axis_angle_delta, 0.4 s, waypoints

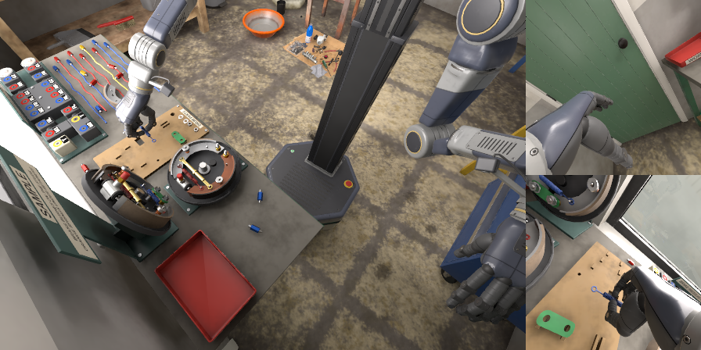R 521 -420 34, 0 1 -100, 99 -14 0, 0, tips 18 35 106, 19 56 108, 7 45 62, -10 42 56, -22 42 51. L 443 403 164, 29 0 -96, -96 0 -29, 96, tips 15 12 123, 21 -106 124, 4 -106 125, -13 -107 122, -28 -104 102. Base. Camera 700 138 640, -40 -27 -88, -59 81 2

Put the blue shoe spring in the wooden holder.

right position: 0.1 -0.3 -3.3; rotation: -0.59 -0.79 -0.14 0.4; gripper: 0.0; thumb: 0.1 0.6 -0.3; index: 0.1 -0.5 -0.3; middle: 0.0 0.0 0.0; ring: 0.0 0.0 0.0; little: 0.0 0.0 0.0
left position: 0.0 0.1 -0.1; rotation: 0.91 0.41 0.03 0.9
base: 0.0 0.0 0.0
